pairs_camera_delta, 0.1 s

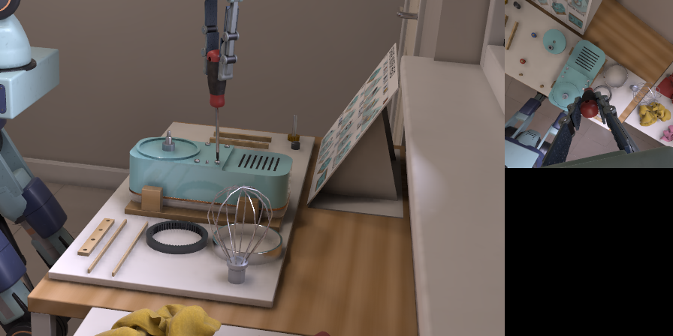R -59 -180 1414, -7 93 35, 62 32 -72, 31. Base. Camera 1366, 6 -93 -35

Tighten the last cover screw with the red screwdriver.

position x=+0 y=-3 z=+0 rotation rx=+1.3 ry=-19.6 rz=-7.4 grip=-9 | base forward=+0 left=+0 turn_left=+0.0
